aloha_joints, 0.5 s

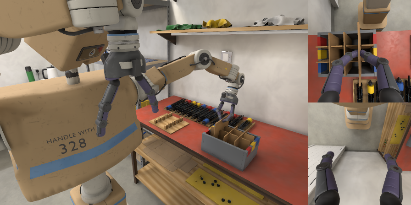R joints 154 -18 -138 56 69 96 -156, 282 34 1269, 0 0 -100, 0 100 0, 126, tips 0 -74 146, 0 74 147. L joints -31 116 -39 55 -18 83 97, 207 664 987, 3 -47 -88, -100 -1 -3, 0, tips 0 7 145, 0 -8 146. Torso joints 518. Base. Camera 577 -154 1447, -69 61 -39, 67 74 -4
[-0.547, 2.033, -0.675, 0.953, -0.312, 1.451, 1.696, 0.00, 0.000, 0.007, 0.145, 0.000, -0.008, 0.146, 2.688, -0.318, -2.413, 0.980, 1.210, 1.670, -2.725, 1.00, 0.000, -0.074, 0.146, 0.000, 0.074, 0.147, 0.518, 0.000, 0.000, 0.000]

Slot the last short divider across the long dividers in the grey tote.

[-0.769, 1.937, -0.495, 0.874, -0.228, 1.408, 1.746, 0.00, 0.000, -0.010, 0.136, 0.000, 0.019, 0.131, 2.688, -0.317, -2.413, 0.981, 1.211, 1.670, -2.725, 1.00, 0.000, -0.074, 0.146, 0.000, 0.074, 0.147, 0.518, 0.000, 0.000, 0.000]
